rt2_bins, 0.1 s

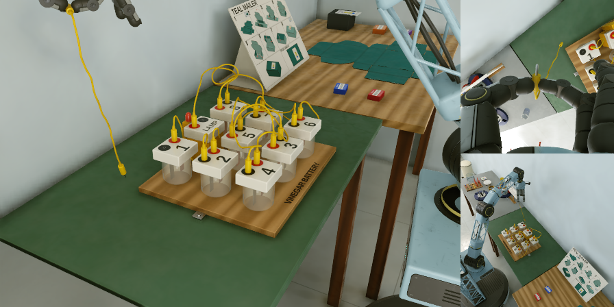R 804 251 419, 17 7 -98, -65 -74 -17, 4, tips 0 -16 157, 30 97 176, 0 11 160, -30 108 171. Base. Camera 215 894 598, 35 -80 -50, -92 -40 0

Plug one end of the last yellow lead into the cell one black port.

0 128 128 128 128 128 128 255 128 128 128 128 128 128 128 128 128 128 128 128 128 128 128
